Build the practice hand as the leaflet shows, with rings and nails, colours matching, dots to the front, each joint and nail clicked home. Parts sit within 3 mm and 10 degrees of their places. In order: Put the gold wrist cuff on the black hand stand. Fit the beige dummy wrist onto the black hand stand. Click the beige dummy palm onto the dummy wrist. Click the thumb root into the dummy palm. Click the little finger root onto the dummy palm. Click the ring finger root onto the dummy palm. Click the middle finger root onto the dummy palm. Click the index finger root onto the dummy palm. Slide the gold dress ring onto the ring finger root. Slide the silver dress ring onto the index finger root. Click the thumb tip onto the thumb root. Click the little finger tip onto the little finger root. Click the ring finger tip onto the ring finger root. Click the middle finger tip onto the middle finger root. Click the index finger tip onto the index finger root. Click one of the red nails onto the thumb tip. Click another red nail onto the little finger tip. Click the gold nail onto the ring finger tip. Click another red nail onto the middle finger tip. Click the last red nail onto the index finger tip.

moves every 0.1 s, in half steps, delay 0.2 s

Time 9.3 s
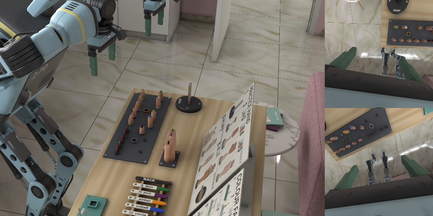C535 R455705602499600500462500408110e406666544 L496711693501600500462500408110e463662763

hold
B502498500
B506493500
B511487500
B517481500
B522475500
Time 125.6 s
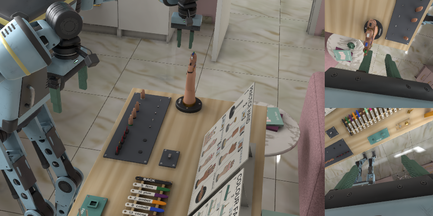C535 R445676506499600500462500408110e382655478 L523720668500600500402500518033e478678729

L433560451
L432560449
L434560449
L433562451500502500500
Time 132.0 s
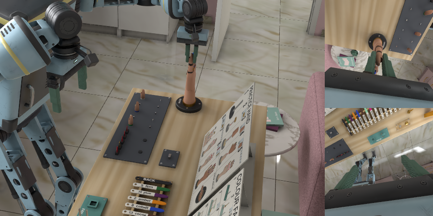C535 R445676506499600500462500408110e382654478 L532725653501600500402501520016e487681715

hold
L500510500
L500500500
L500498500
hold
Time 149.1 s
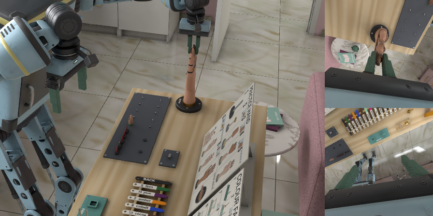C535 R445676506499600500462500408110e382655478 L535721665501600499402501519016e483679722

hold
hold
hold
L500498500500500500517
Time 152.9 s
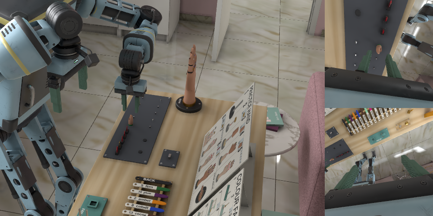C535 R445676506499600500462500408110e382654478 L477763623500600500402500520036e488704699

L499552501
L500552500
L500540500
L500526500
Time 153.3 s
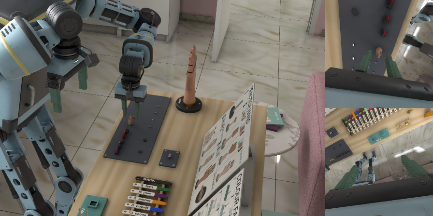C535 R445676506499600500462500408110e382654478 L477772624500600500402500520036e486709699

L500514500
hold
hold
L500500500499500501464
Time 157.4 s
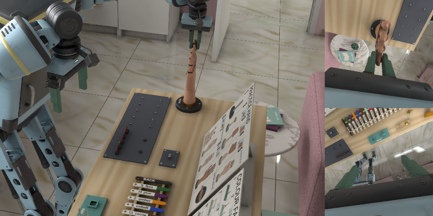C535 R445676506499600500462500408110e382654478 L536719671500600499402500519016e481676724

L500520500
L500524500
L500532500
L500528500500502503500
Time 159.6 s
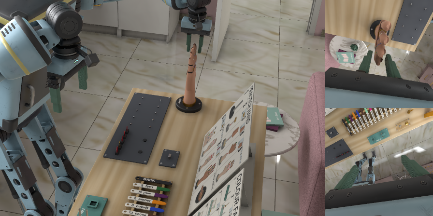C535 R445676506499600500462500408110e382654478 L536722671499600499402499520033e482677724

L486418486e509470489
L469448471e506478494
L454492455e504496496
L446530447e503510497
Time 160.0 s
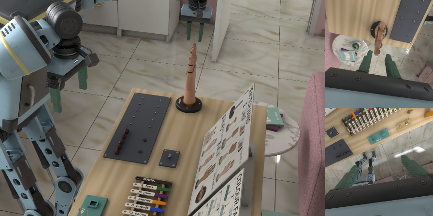C535 R445676506499600500462500408110e382654478 L534705668500600499402500520033e483671723

L443550444
L440566444
L442568442500500500485
L442566442
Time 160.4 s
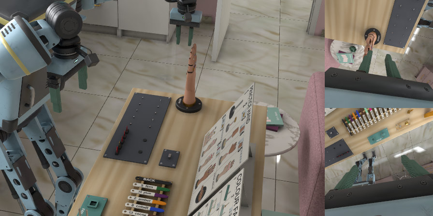C535 R445676506499600500462500408110e382655478 L521713657499600499402500520033e484675722

L440566444
L440566444
L442566442
L443564444
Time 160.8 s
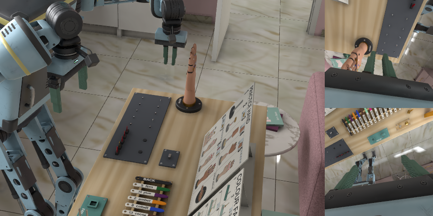C535 R445676506499600500462500408110e382655478 L509727644500600499402500520018e487681717

L443564444500500500500e516530456
L443564444e516530451
L442566442
L440566444
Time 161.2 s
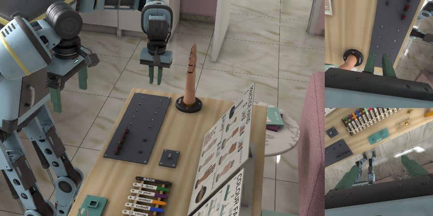C535 R445676506499600500462500408110e382654478 L496742631500600500402500520018e490688707

L442564442
L443564444
L446562447
L454550455
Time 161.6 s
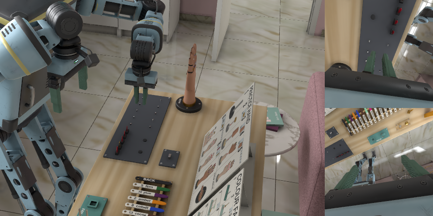C535 R445676506499600500462500408110e382654478 L483756619500600500402500520018e492699693

L468536470
L482518484
hold
hold
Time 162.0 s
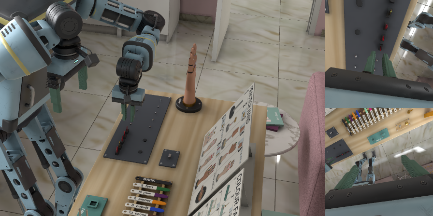C535 R445676506499600500462500408110e382654478 L474766610500600500402500520018e491705685

L501500501
L501502501
L501516501501498499500
L500530503
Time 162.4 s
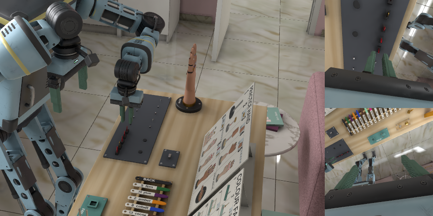C535 R445676506499600500462500408110e382654478 L474766610500600499402500520018e491705685

L500530503
L500522500
hold
L500504500
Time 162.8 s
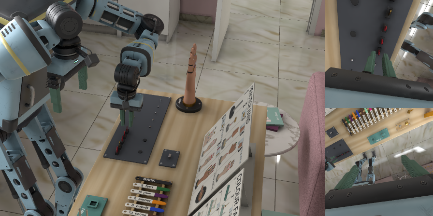C535 R445676506499600500462500408110e382654478 L474772611500600500402500519018e490708685

L500500500500500500482
hold
hold
hold
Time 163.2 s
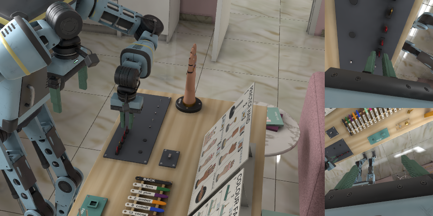C535 R445676506499600500462500408110e382654478 L474773610500600500402500519010e490708685

hold
hold
L500488500
L501470501e508480500
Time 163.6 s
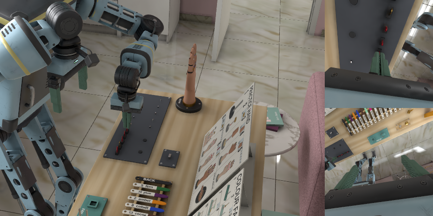C535 R445676506499600500462500408110e382654478 L474773610500600500402500519001e490708685

L503446503
L504426504
L514414514
L525410529
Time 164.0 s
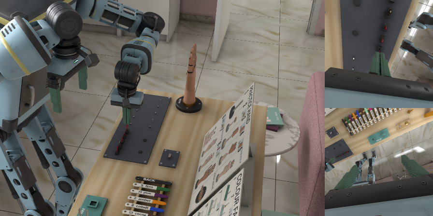C535 R445676506499600500462500408110e382654478 L474764611500600500402500519001e492702686

L539416543
L549430556
L557444565
L563450567500498500500
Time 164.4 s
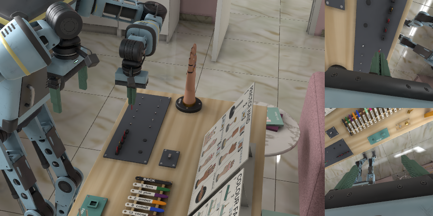C535 R445676506499600500462500408110e382654478 L481745618500600500402500519001e493692696

L565452570e479460570
L564454572e476462565
L563456570e475468558
L564456569
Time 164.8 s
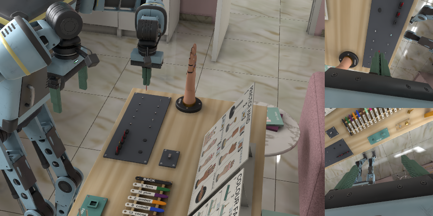C535 R445676506499600500462500408110e382655478 L495734633500600499402500518001e489684712

L564454569
L565454570
L564454569
L563454570
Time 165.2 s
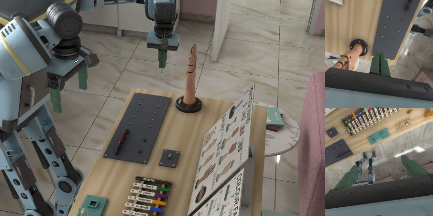C535 R445676506499600500462500408110e382655478 L508724649500600499402500518001e483678722

L563454570
L565456570501498499500
L564462569e491482511
L563474567
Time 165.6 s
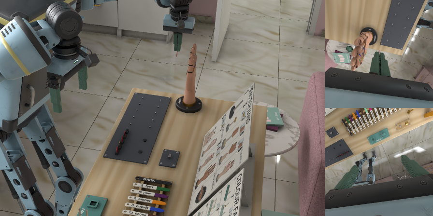C535 R445676506499600500462500408110e382655478 L522713664500600499402500518001e480675727

L550508555
L535542539
L518560522500498500500
L507560507
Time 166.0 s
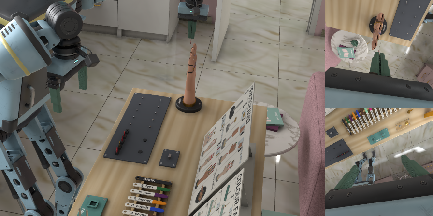C535 R445676506499600500462500408110e382655478 L534712678500600500402500517001e479675728

L501548499
L500532497
L500516500
hold
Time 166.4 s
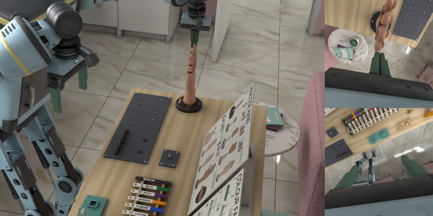C535 R445676506499600500462500408110e382655478 L536723679500600500401500517001e478678729

L500500500
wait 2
L503506500
L504512499
L503514500
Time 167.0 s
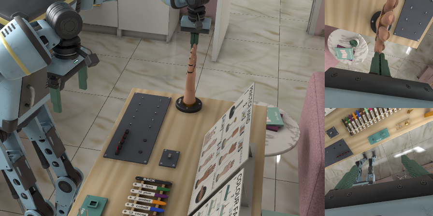C535 R445676506499600500462500408110e382655478 L536725679500600500401500517001e478678729

L501512499
L500508500
hold
hold
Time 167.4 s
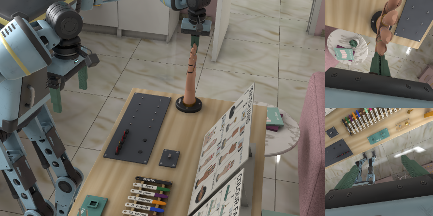C535 R445676506499600500462500408110e382655478 L537727679500600500401500517001e478679729

hold
L500506500
L500514500
L500518500
L500524500
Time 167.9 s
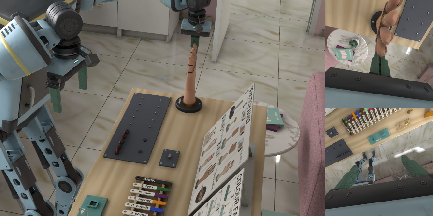C535 R445676506499600500462500408110e382655478 L537728679501600500401501517001e478679729

L500524500
hold
hold
hold
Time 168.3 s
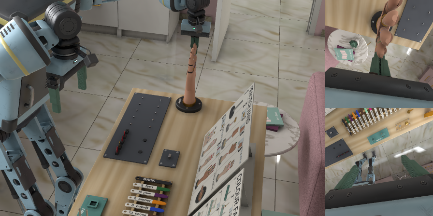C535 R445676506499600500462500408110e382655478 L537728679501600500401501517001e478679729

L501510501
L501500501
L501498501
hold
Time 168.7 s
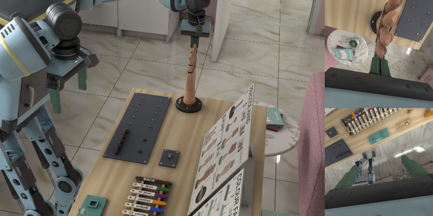C535 R445676506499600500462500408110e382655478 L537728679500600500401500517001e478679729

hold
hold
L501498501501500499517
hold
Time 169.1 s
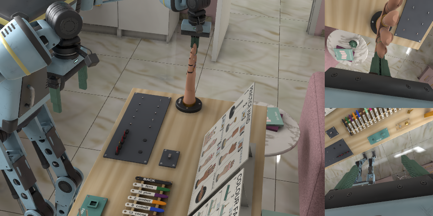C535 R445676506499600500462500408110e382655478 L537728679500600500401500517001e478679729

hold
hold
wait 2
L500474500
L499444499e504478496
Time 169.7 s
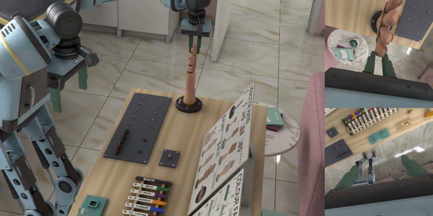C535 R445676506499600500462500408110e382655478 L537728679501600500401501517018e478679729

L493420493
L486416483
L469442463
L453478445501502501500
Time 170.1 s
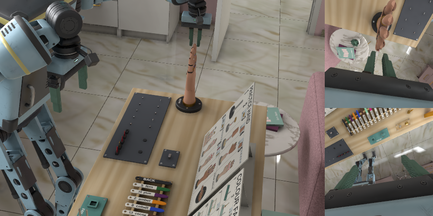C535 R445676506499600500462500408110e382654478 L536715678501600500401501517018e479674728

L442514434
L440536430
L439548428e512512486
L439550428e513512482
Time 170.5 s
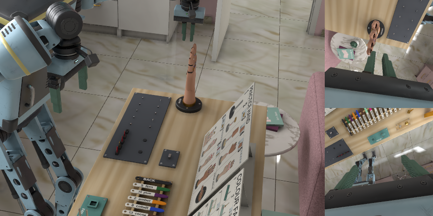C535 R445676506499600500462500408110e382654478 L525712666501600501402501518018e481675725

L440550430499502501500
L439550428
L440552430
L440548430
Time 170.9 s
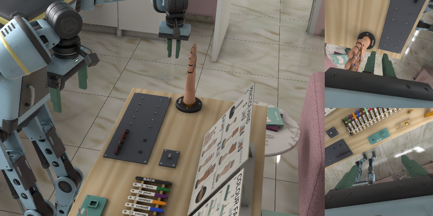C535 R445676506499600500462500408110e382654478 L512723650501600500402501518018e484679720

L439548428
L439548428e526524444
L440550430500502500500
L440550430
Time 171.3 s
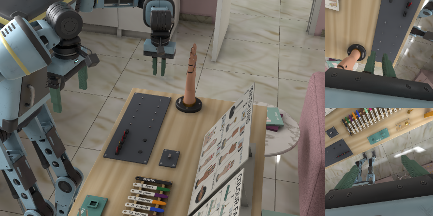C535 R445676506499600500462500408110e382654478 L499734634500600500402500519018e490685709

L439550428
L440548430
L442550431499502501500
L443552433
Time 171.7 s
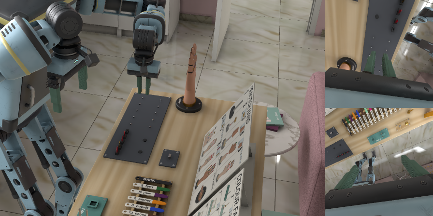C535 R445676506499600500462500408110e382655478 L485745619501600501402500519018e494693692

L453558445
L462568458
L481564477e489530474
L492554489e492520489
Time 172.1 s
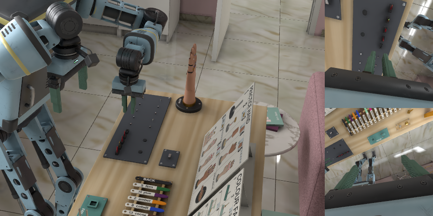C535 R445676506499600500462500408110e382655478 L474757605500600501402500520018e493703678

L497532497
hold
hold
hold
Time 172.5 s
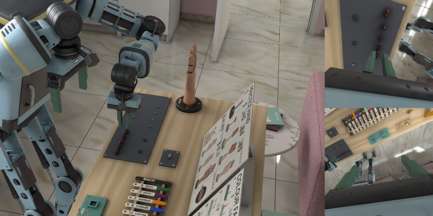C535 R445676506499600500462500408110e382654478 L472767603500600500402500520018e492706677

L501514499
L501528499500498500500
L501530499
L501520499
